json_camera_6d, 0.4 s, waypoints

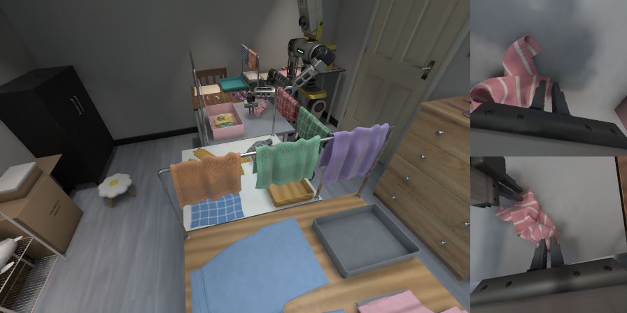R 260 -508 1702, -23 79 57, -20 -61 76, 8. L 142 -383 1691, 11 57 81, -99 7 9, 13. Base. Camera 1583, -6 -77 -64
{"right": {"position": [0.260, -0.508, 1.702], "rotation": [-0.954, -0.059, -0.294, -0.198, -0.613, 0.765], "gripper": 0.008}, "left": {"position": [0.142, -0.383, 1.691], "rotation": [0.006, 0.816, -0.578, -0.994, 0.070, 0.089], "gripper": 0.013}, "base": [0.000, 0.000, 0.000]}

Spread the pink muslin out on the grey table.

{"right": {"position": [0.259, -0.508, 1.702], "rotation": [-0.954, -0.059, -0.294, -0.198, -0.613, 0.765], "gripper": 0.006}, "left": {"position": [0.145, -0.380, 1.693], "rotation": [0.007, 0.813, -0.582, -0.993, 0.076, 0.095], "gripper": 0.008}, "base": [0.000, 0.000, 0.000]}
